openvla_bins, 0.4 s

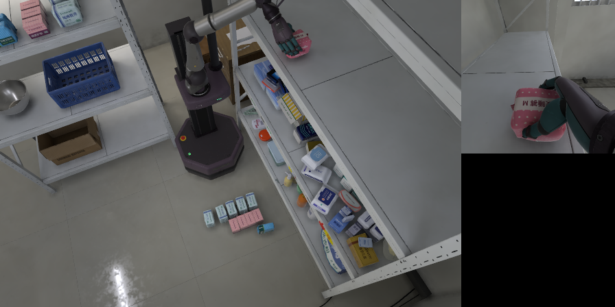R 286 -473 1354, 66 30 69, 10 88 -47, 78, tips 16 -8 123, 21 85 125, 4 85 126, -13 88 121, -28 83 109. Camera 2365, -6 -47 -88

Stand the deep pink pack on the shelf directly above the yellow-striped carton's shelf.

128 132 134 128 128 128 168 128 128 128 128 128 128 128 128 128 128 128 128 128 128 128
